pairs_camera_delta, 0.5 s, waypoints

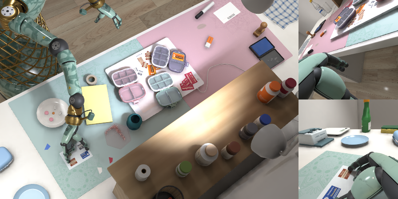R -268 204 1368, 37 84 39, -76 52 -40, 48, tips 14 -2 104, 13 80 105, 5 37 62. L -185 -336 1625, -17 42 89, -97 -21 -9, 81, tips 13 10 103, 18 -89 104, 3 -89 105. Camera 1363, 17 -42 -89

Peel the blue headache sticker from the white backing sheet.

R: position x=+3 y=+4 z=-6 rotation rx=+0.9 ry=-0.9 rz=-1.0 grip=-1 thumb thumb_x=-4 thumb_y=+1 thumb_z=+0 index index_x=+0 index_y=+0 index_z=+0 middle middle_x=+0 middle_y=+0 middle_z=+0 | L: position x=+0 y=+1 z=+0
